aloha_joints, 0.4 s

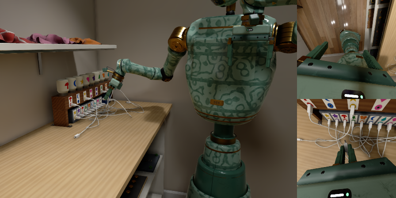R joints -38 29 56 122 66 -94 56, 202 -624 126, 33 -39 -86, -77 -64 -1, 11. L joints 117 42 -87 133 -102 112 -125, 295 141 358, 0 0 -100, 0 -100 0, 110. Torso joints 407. Base. Camera 1132 300 412, -81 -55 -22, -56 83 0
[2.042, 0.735, -1.518, 2.320, -1.772, 1.953, -2.177, 1.00, -0.663, 0.501, 0.984, 2.125, 1.156, -1.642, 0.972, 0.10, 0.407, 0.000, 0.000, 0.000]

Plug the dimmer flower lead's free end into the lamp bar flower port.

[2.042, 0.734, -1.518, 2.320, -1.772, 1.953, -2.177, 1.00, -0.689, 0.507, 1.138, 1.926, 1.165, -1.594, 0.925, 0.00, 0.407, 0.000, 0.000, 0.000]
